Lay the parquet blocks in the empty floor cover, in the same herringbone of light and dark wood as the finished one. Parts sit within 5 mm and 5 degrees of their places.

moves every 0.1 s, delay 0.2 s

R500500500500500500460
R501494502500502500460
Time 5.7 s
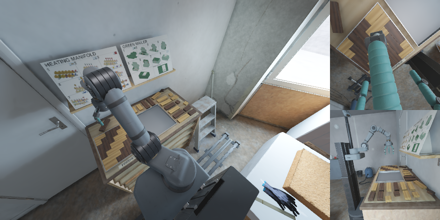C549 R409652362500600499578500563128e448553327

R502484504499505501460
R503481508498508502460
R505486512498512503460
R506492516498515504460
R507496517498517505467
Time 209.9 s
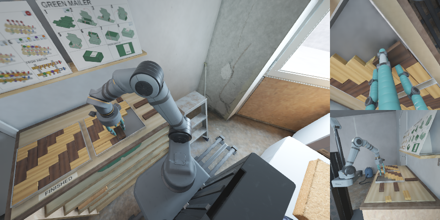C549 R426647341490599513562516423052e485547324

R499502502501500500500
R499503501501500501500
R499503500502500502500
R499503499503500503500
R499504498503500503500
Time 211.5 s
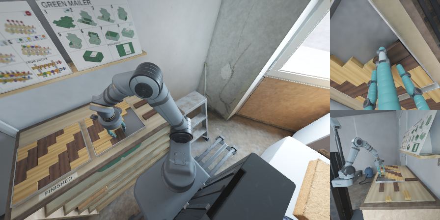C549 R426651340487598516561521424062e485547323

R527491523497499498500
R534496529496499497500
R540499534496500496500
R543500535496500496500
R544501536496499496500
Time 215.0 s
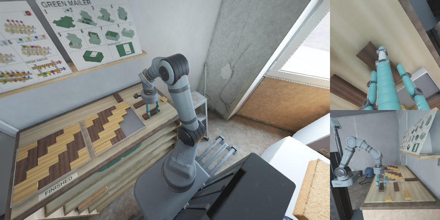C549 R474655380500600499565499424063e507549344

R493475495500492500500
R489482491500487500500
R486490488500483500500
R484497487500482500500
R483500487500481500500
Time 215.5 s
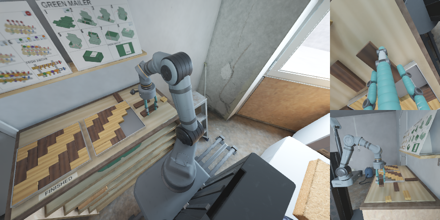C549 R471643378500600499573499431063e508546339

R483500487500481500500
R484500487500481500500
R484500487500482500500
R484500488500482500500
R483500487499481500500
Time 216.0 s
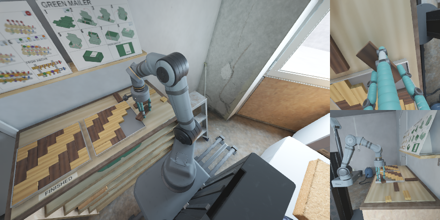C549 R464642372501600500590499457063e504545336

R483500487499481500500e493504498
R483500487500482501500
R484500487500482501500
R483499487500481501500
R482500488500481500500
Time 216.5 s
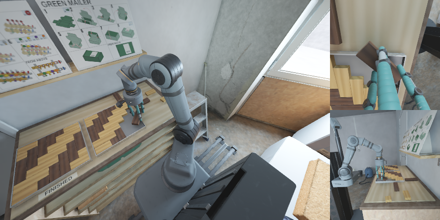C549 R454642364501600500600499494063e500546335

R482500488500482500500
R483500487500482500500
R483500487500481500500
R482500487500481500500
R482501488500482501500
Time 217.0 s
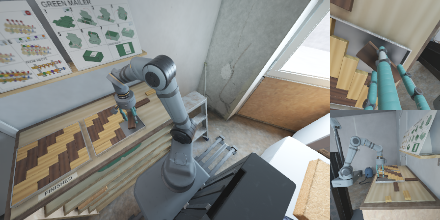C549 R446642358500600500597500526063e494546333

R484504489500484501500
R487507490500486500500
R491510493500490500500
R494511496500494500500
R498507498
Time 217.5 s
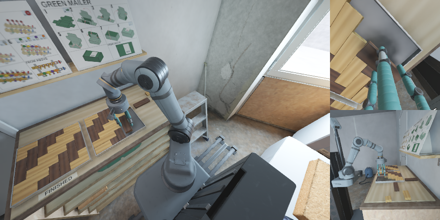C549 R437644351500600500582500558063e487547332

R499502499500499501500
hold
hold
R502501500498500498500
R502503500497500496500
